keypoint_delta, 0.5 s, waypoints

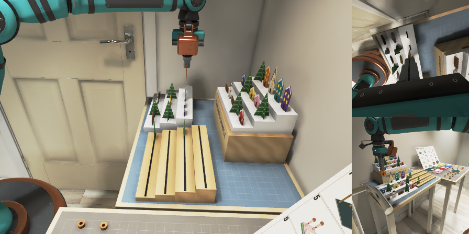R 48 287 844, 0 100 0, 100 0 -6, 1. Camera 475, 1 53 85, 100 -2 0

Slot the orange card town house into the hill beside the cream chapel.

R500549501504500501495500501
